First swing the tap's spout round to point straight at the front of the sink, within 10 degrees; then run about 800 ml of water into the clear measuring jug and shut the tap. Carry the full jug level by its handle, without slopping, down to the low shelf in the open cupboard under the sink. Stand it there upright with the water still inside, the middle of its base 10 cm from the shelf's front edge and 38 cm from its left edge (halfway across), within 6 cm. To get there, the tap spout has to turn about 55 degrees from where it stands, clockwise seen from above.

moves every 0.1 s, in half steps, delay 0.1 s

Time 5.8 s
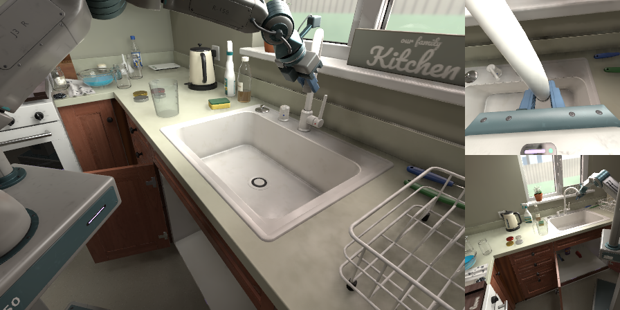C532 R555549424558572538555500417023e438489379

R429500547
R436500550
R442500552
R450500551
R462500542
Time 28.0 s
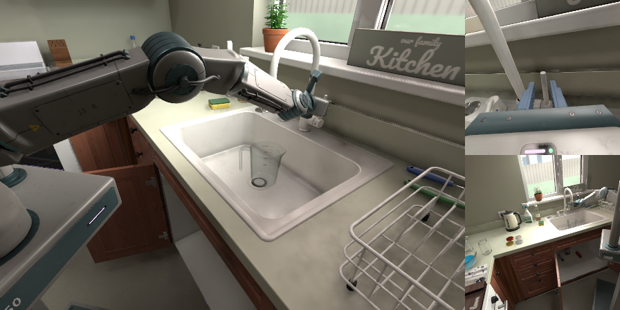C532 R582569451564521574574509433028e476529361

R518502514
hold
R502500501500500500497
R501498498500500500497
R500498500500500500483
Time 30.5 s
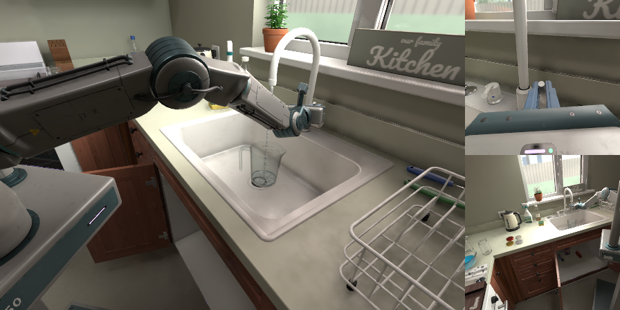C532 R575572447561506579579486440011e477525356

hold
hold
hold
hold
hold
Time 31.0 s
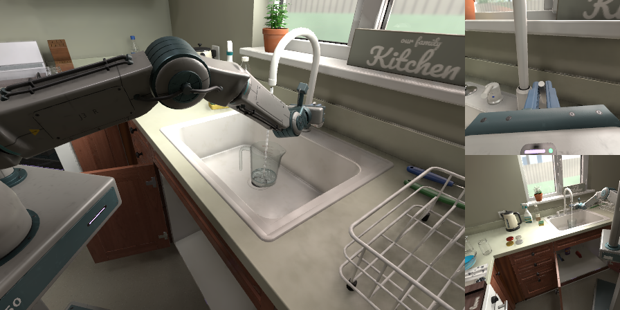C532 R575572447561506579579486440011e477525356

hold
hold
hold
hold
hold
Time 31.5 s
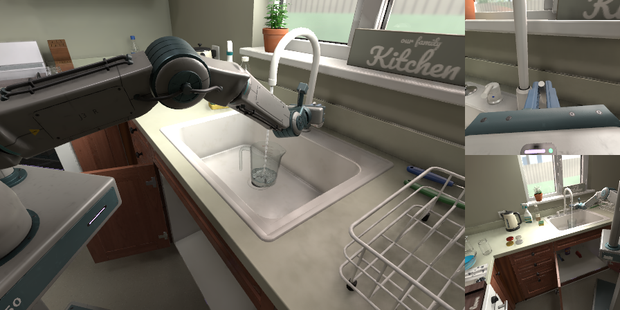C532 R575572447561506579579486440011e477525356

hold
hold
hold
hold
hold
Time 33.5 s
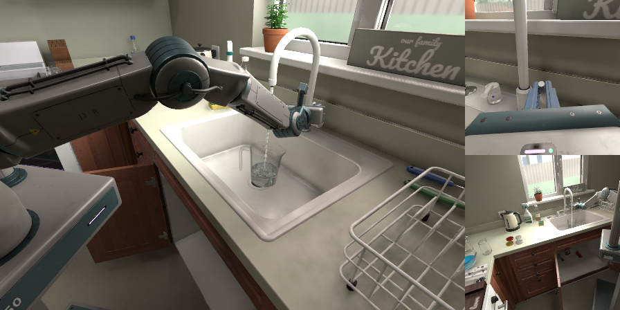C532 R575572447561506579579486440011e477525356

hold
hold
hold
hold
hold
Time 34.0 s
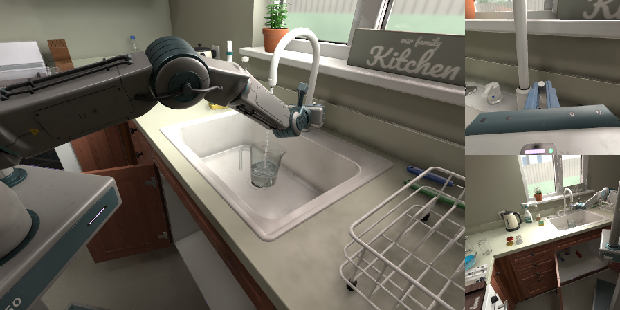C532 R575572447561506579579486440011e477525356

hold
hold
hold
hold
hold
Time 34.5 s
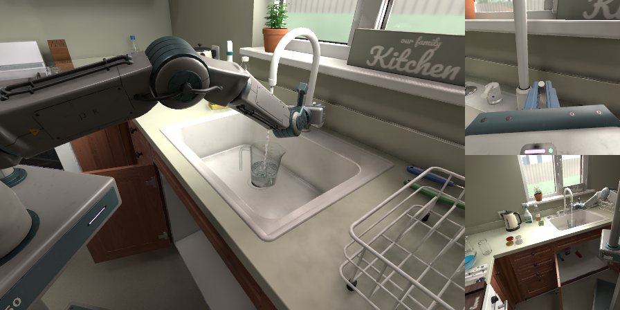C532 R575572447561506579579486440011e477525356

hold
hold
hold
hold
hold
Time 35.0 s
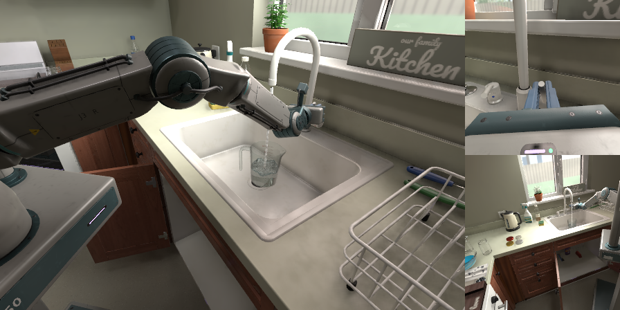C532 R575572447561506579579486440011e477525356

hold
hold
hold
hold
hold
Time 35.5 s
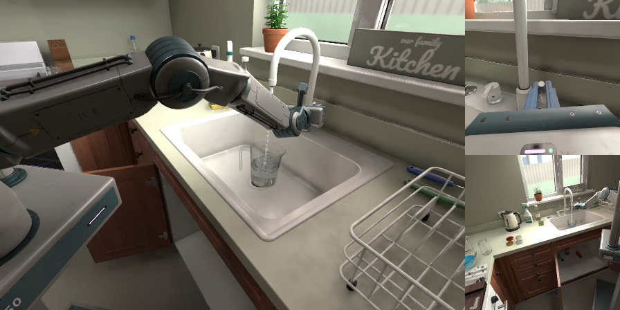C532 R575572447561506579579486440011e477525356

hold
hold
hold
hold
hold
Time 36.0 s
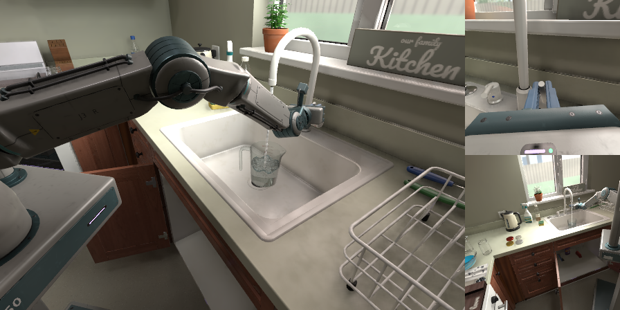C532 R575572447561506579579486440011e477525356

hold
hold
hold
hold
hold
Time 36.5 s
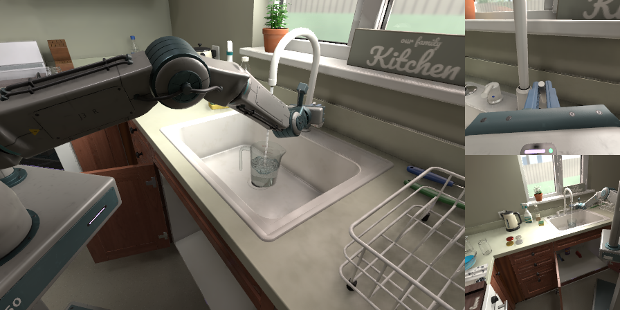C532 R575572447561506579579486440011e477525356

hold
hold
hold
hold
hold
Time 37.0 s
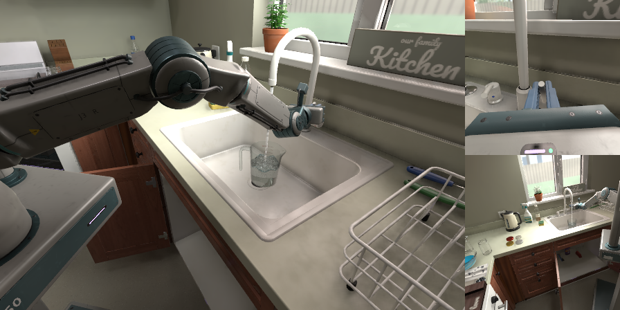C532 R575572447561506579579486440011e477525356

R499500502501500504500
R503498503504500507500
R511492510507502511500
R521488518510504516500
R531486526509506522500
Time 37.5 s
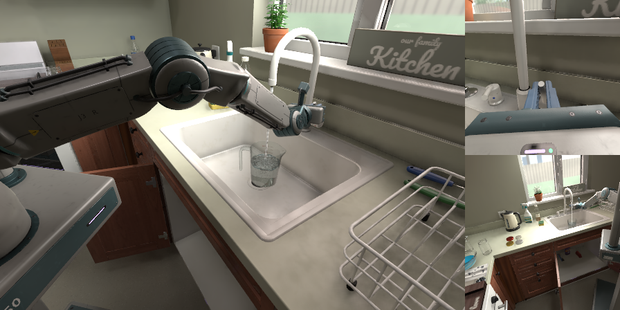C532 R576571448562508578579492439012e477526357

R535488529506508525500
R535494527502508524500
R530498522501506520500
R522500515501504514500
R515500511500504510500
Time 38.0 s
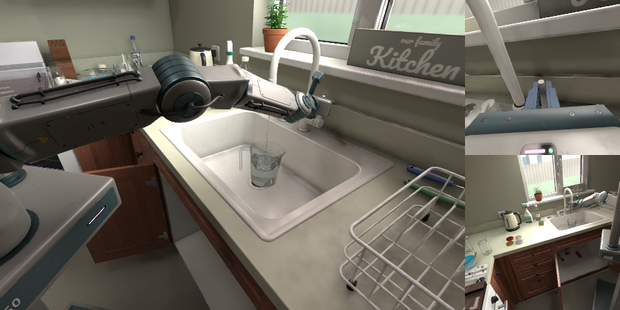C532 R584569453564519574575507434012e476536362

hold
hold
hold
R503500503
R502502501500500500500
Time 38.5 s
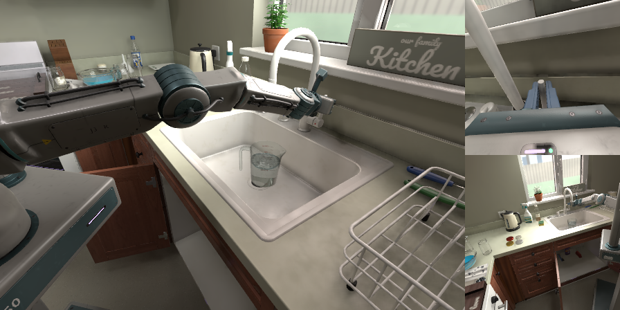C532 R585569453564521574574509433012e476537363

hold
hold
hold
R500502502500500502523
hold
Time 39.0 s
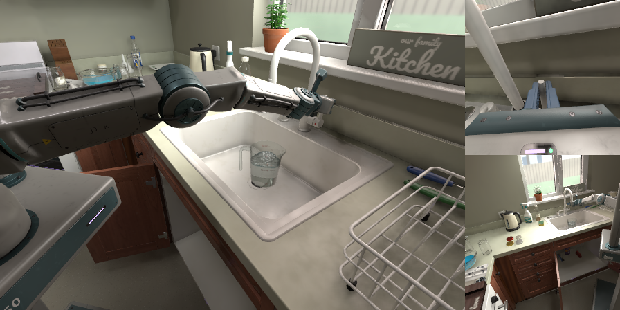C532 R585569453564521574574509433012e476537363

hold
hold
R500498498
R498498492502500500500
R491496486502500500504
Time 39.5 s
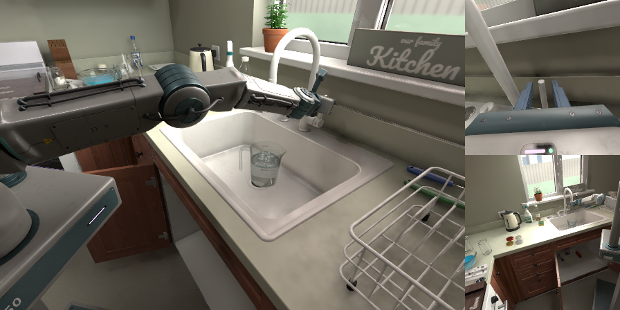C532 R585569454564522574574509433035e476536363

R476492475
R463490463
R455490449500500500500
R446488428
R439486416
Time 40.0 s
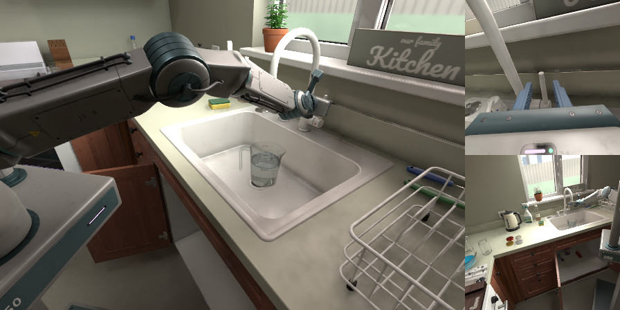C532 R577568444564521574574510433039e475515352

R434484411499500502503
R429490416495500503504
R421496426487498507500
R411500434482498510505
R403504445476498514500
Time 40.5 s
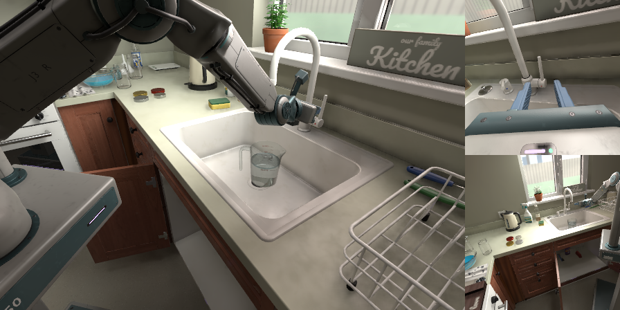C532 R559565423564527572573509432048e465490341

R398510452473498517504
R397512456472496519500
R397512456472496519504
R395512455472496519500
R398512458472496519503
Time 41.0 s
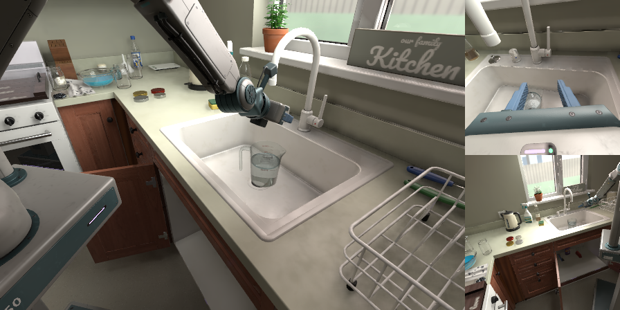C532 R532568410557552564574503432056e448472337

R411510461475496516500
R429508467478496513500
R452506478486498509500
R473504488491498506500
R489502496
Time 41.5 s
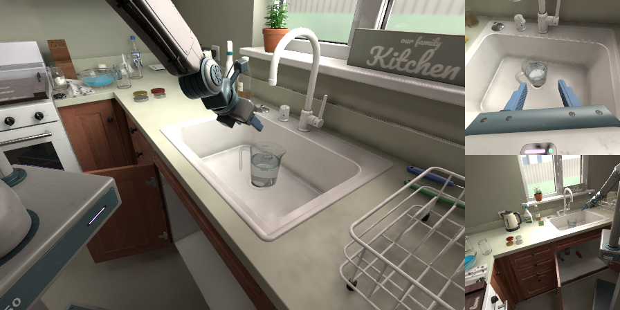C532 R513570402549568555575500434059e438465332

R498502499499500502500
hold
hold
hold
R503504503500502502500
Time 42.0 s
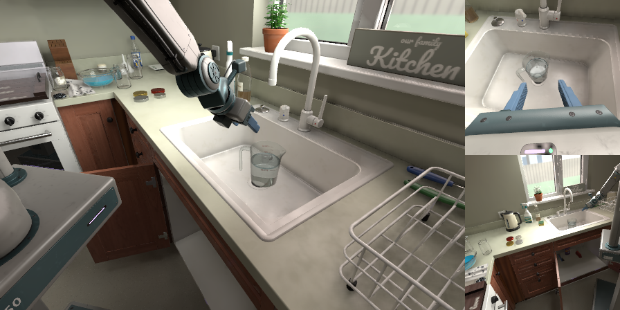C532 R513570402547569554575500434059e438465332

R506512509499508506500
R512524518499514513500
R515534527498518519500
R518546535497524521500
R518556541495530524500
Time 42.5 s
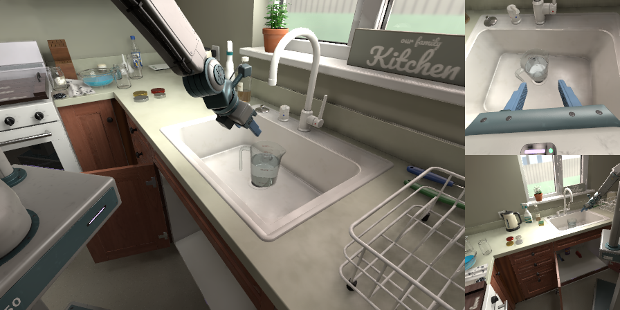C532 R515576406545575549567507426059e444470338

R516562550491536525500e526544578
R512568553489542523500e524552587
R509570555488546519500
R501570557487548515500
R494566561486548509500
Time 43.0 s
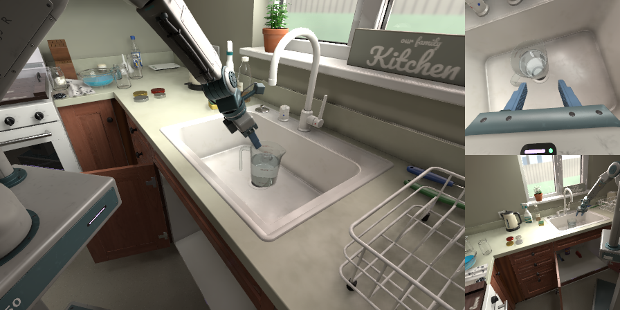C532 R519593420542587526535511407059e449484361

R485560561486548503500e480568607
R479550560487546497500e470568601
R474540557488542491500e461566595
R470532556491536486500e454562587
R469524550494532485500
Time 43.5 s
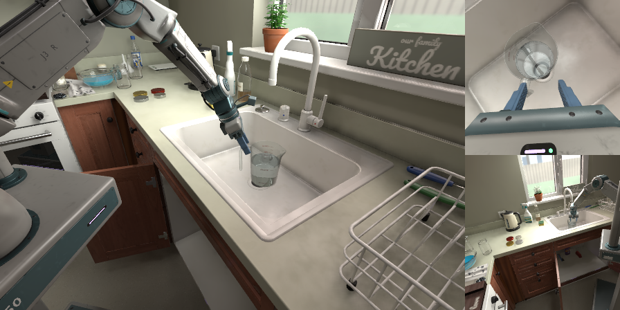C532 R514607435547588498495501400059e441501386

R471516544496526484500
R475510535497520486500
R481506525498514490500
R491502512
R497500503501502498500
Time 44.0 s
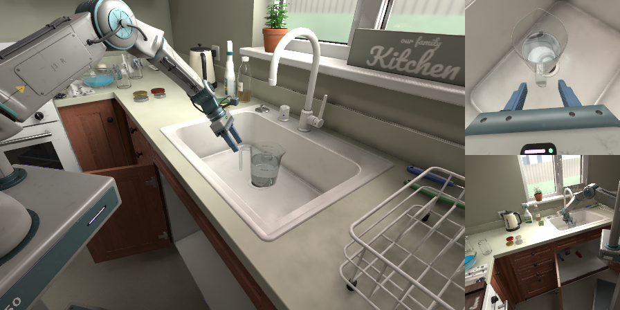C532 R508610445555582486476499403059e433510396

hold
hold
hold
R506508499500500500497
R510516498500500500489
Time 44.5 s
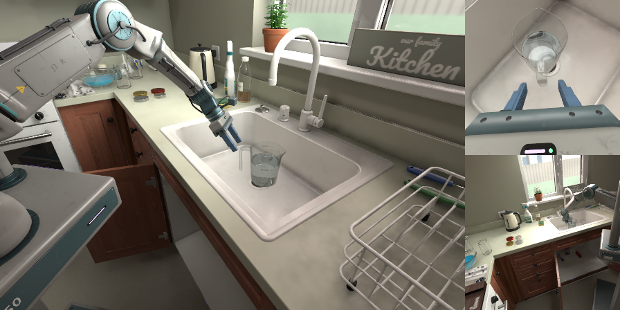C532 R507610445556582486475500403059e433510396

R519530494
R527542492500502500491
R533550490
R533548490500502500497
R527538492
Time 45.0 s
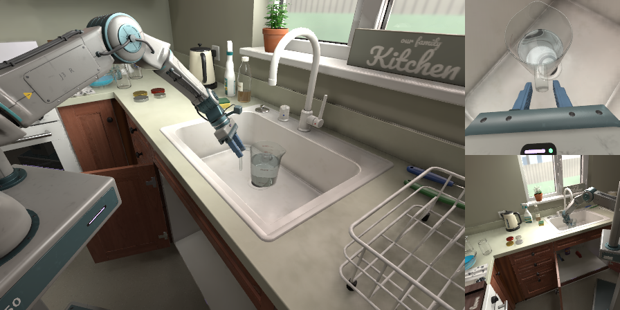C532 R514620443555582485474500403036e438519397

R521526493
R519516495
R518508496
hold
R501502498
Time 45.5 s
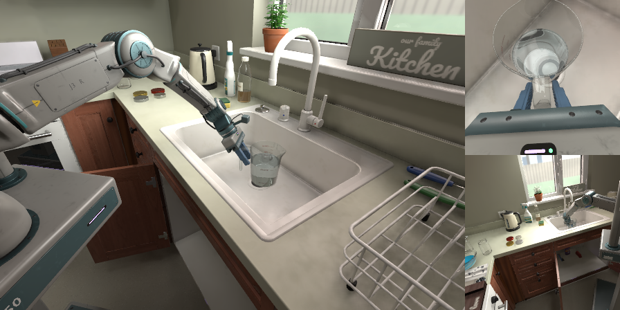C532 R519626442555582485474500403036e442524397

R502500500500500500464
hold
hold
hold
hold
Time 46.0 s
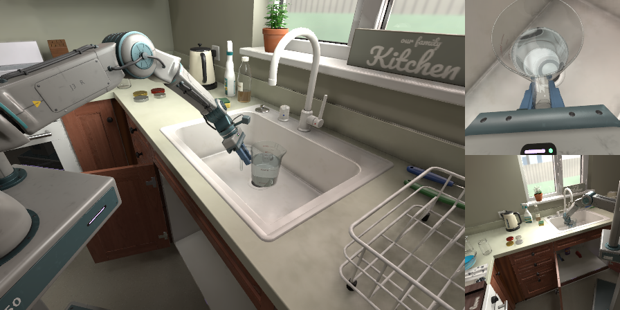C532 R519626442555582485474500403022e442524397

hold
R500490498
R500480498
R497460497500502498500
R497440495
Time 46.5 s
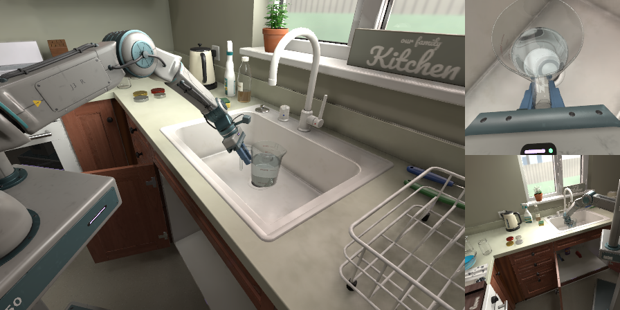C532 R519624442553583485474500403022e443521396

R489414496498500492500e469440497
R486400493498500492500
R476392483498502492500
R465392473498504492500
R453394466499506494500
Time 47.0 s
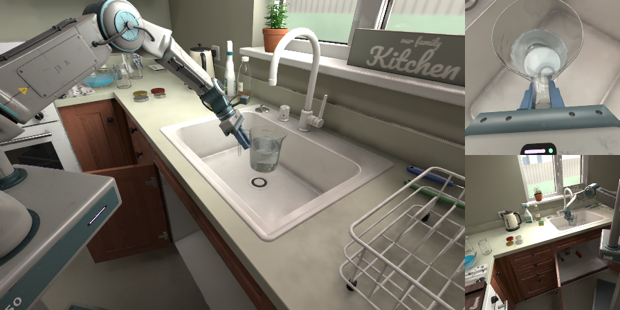C532 R515603439555582484472500404022e435502391

R446400461499506494500
R440408452497508497500
R433414450497510497500e438424463
R427428443499512496500
R420444439499512494500
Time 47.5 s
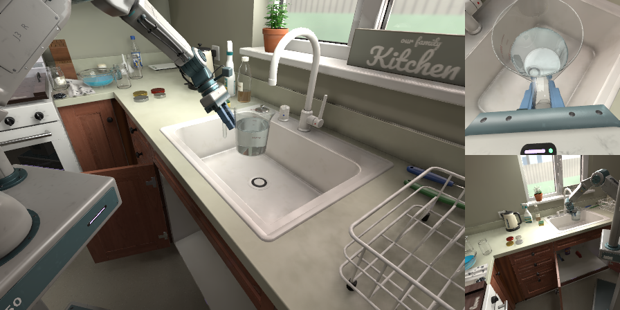C532 R500580428554582480465500406022e422481380

R416462429497514495500
R413478426497514497500
R411488424497516497500
R409492425497516497500
R408496423497516497500
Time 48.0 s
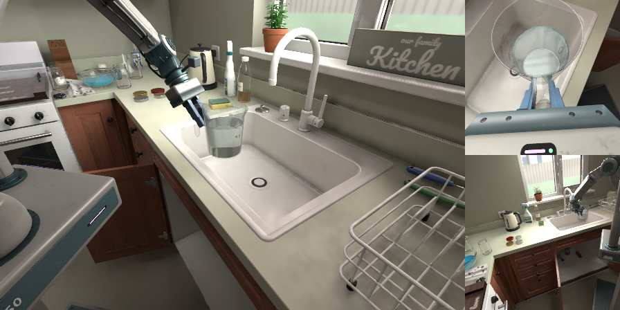C532 R477573409551582473453500412022e410468368

R408496423497516497500
R408496423497516495500
R409494425497516495500
R413496428497514497500
R423496434497514497500
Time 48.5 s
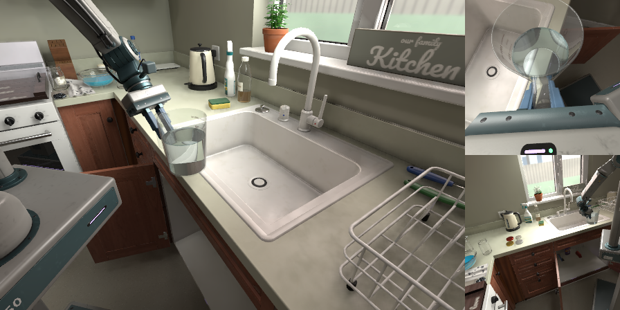C532 R454573390547581466441500419022e401460355

R436496445497512497500
R449496458495508497500
R465496471495506497500
R479496480
R490496492
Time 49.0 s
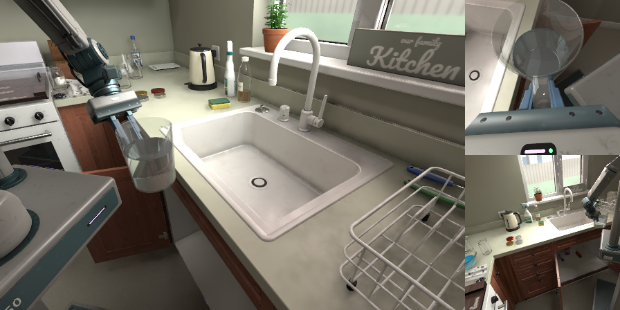C532 R440574379543582462434500425022e397457348

hold
hold
R500494498495500495500
hold
R500494500497500495500
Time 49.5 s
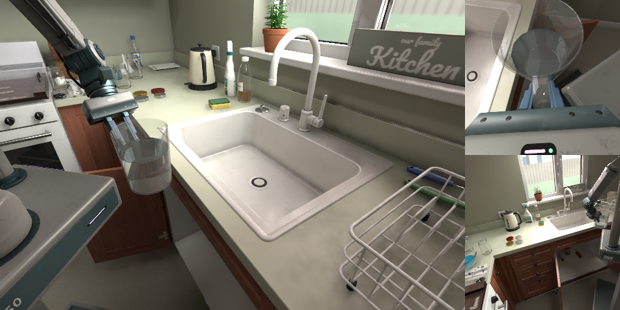C532 R440574378544581461434500425022e397457349

R500496500
hold
hold
R500498498
R500504498e492508502
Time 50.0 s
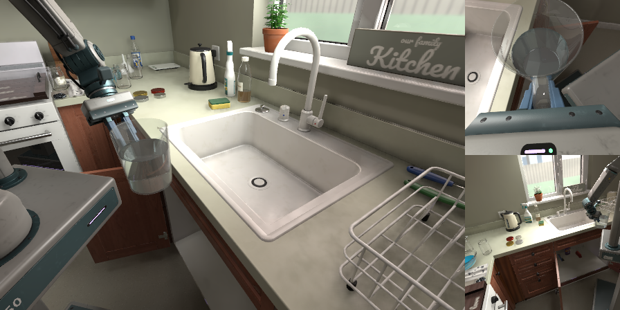C532 R440574378544581461434500425022e397458349

R500510500495500495500e492516500
R498516500e496524499
R500524500e498528499
R500532498e498532499
R500538500e498540499
